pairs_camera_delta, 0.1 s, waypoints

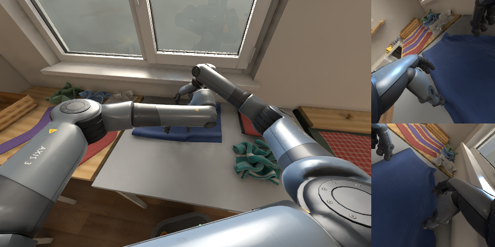R -1 -115 734, 1 68 74, -98 -14 13, 80, tips 16 -1 124, 28 95 125, 6 95 125, -17 95 121. L -34 23 610, 0 67 75, 98 15 -13, 80, tips 17 2 123, 28 -95 125, 6 -95 124, -17 -95 121. Base. Head -12 48. Camera 1304, 0 -67 -74

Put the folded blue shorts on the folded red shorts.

R: position x=-3 y=+23 z=+34 grip=-1 thumb thumb_x=+0 thumb_y=+0 thumb_z=+0 index index_x=+0 index_y=-1 index_z=+0 middle middle_x=+0 middle_y=+0 middle_z=+0 ring ring_x=+0 ring_y=+0 ring_z=+0 | L: position x=-2 y=+22 z=+37 rotation rx=+0.1 ry=+0.5 rz=+0.3 grip=-1 thumb thumb_x=+0 thumb_y=+0 thumb_z=+0 index index_x=+0 index_y=-1 index_z=+0 middle middle_x=+0 middle_y=+0 middle_z=+0 ring ring_x=+0 ring_y=+0 ring_z=+0 | base forward=+0 left=+0 turn_left=+0.0 | head pan=+0.4 tilt=+0.0
